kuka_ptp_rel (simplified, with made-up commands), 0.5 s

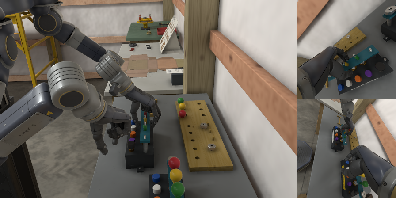R joints 85 48 -62 110 85 -101 -47, 365 -295 212, 0 0 -100, 46 89 0, 15, tips 15 25 124, 16 68 126, 6 43 74, -10 40 66, -22 39 60. L joints 13 49 -84 100 13 -94 75, 445 -22 111, 0 1 -100, -100 -1 0, 37, tips 15 -21 124, 24 -73 125, 7 -74 125, -10 -42 56, -22 -42 51. Torso joints 676. Base. Camera 482 -848 598, -2 90 -43, 100 1 -4

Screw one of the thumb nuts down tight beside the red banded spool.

R: GRIP(15.2)
L: PTP_REL {A1 -1.42, A2 2.11, A3 3.34, A4 2.13, A5 2.26, A6 -3.88, A7 -1.10}
L: GRIP(39.5)
L: SET_index({index_x 0.0, index_y -1.4, index_z 0.0})
L: SET_ring({ring_x 0.2, ring_y 1.4, ring_z 6.7})
L: SET_little({little_x 0.0, little_y 2.2, little_z 6.3})
